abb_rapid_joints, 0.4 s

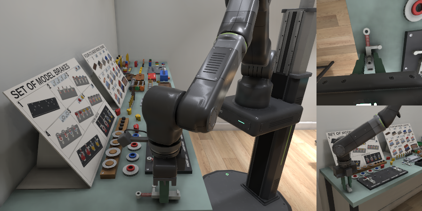R joints -31 63 58 0 60 57, 648 275 23, 0 -1 -100, -44 -90 1, 21. Torso joints 472. Base. Camera 825 612 405, -40 -83 -38, -90 43 0
MoveAbsJ [-30.9,62.7,57.8,-0.2,59.6,57.3], vmax, fine, tool0;
g_MoveTo 20.9;
Set_torso [471.6];
Set_base [0.0,0.0,0.0];

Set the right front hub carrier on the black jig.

MoveAbsJ [-29.7,54.8,61.9,-0.2,63.4,56.1], vmax, fine, tool0;
g_MoveTo 0.0;
Set_base [0.1,0.0,0.0];
